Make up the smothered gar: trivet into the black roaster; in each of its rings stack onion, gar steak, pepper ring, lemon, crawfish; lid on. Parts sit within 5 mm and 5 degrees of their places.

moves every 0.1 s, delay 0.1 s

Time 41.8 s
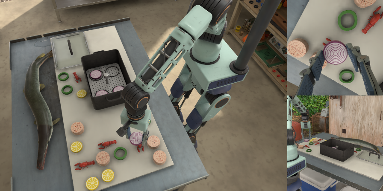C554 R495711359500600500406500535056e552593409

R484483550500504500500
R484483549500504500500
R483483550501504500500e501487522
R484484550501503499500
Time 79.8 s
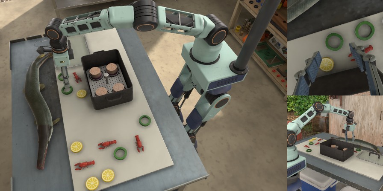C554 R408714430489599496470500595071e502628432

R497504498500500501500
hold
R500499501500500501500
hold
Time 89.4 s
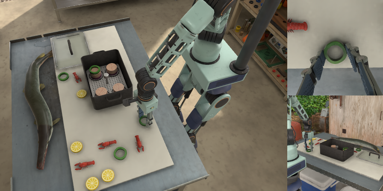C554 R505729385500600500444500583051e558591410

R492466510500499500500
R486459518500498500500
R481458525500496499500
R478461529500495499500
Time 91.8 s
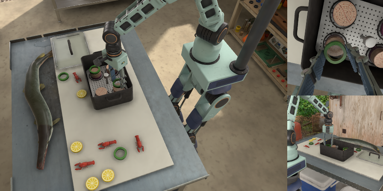C554 R473712426500600500424500565051e541587428

R500508500
R500503500
hold
hold
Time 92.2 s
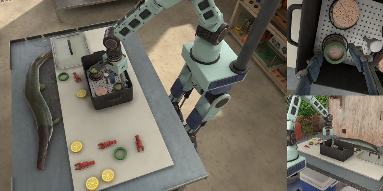C554 R473716426500600500424500565065e540588427

hold
hold
R500491500
R500479499
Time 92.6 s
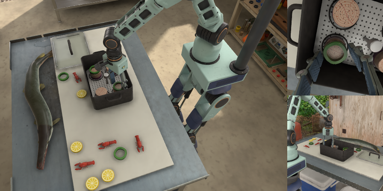C554 R473715426501600500424501565065e541588427

R500465496e519489505
R501459491500500500506
R502467476500499500500
R503481462500498500500
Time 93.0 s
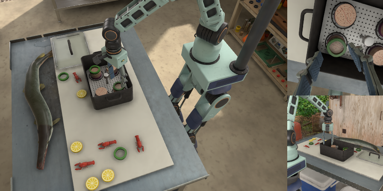C554 R473700422500600499424500565069e548583430

R503493451501496500500
R503499448501495500500
R504503448500494500500
R504505450499494500500
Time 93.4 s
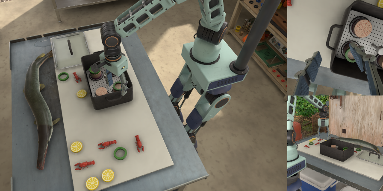C554 R475698402500600501420500561071e549586422

R504510450499494500500e498515475
R504515451500495500500
R504518451500494500500
R503518451499494500500
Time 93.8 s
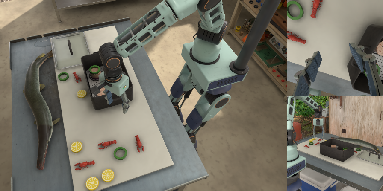C554 R477703380500600501415500553071e548594411

R503517452499495500500
R504517452499495500500
R504518452499495501500
R503517454499496501500
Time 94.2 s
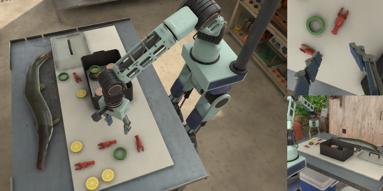C554 R478710359501600501411500546071e545604401

R503514462
R501510473499499500500e499519485
R501505486e501510492
hold
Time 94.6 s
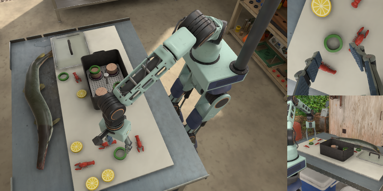C554 R479716345501600501410500544071e544613394

hold
hold
hold
hold
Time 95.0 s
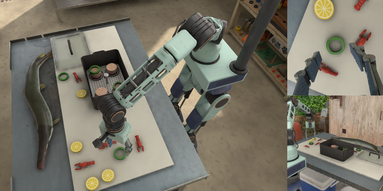C554 R479716344500600500410500544071e544613395

R499509501500497500500
R499519501500494500500
R500525500500495500500
R501525500500497500500
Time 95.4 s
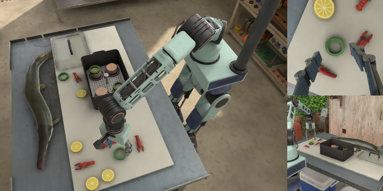C554 R479721344500600500408500539071e542615394

R500519500
R500513500500500500480
R500507500
R500503500
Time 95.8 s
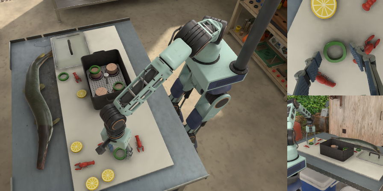C554 R479729344501600500407500537071e541618392

hold
hold
hold
hold
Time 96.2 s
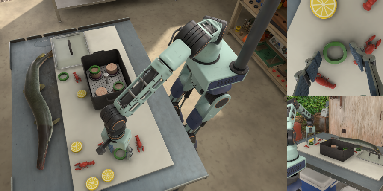C554 R479729344500600500407500537067e541618392

hold
hold
hold
hold
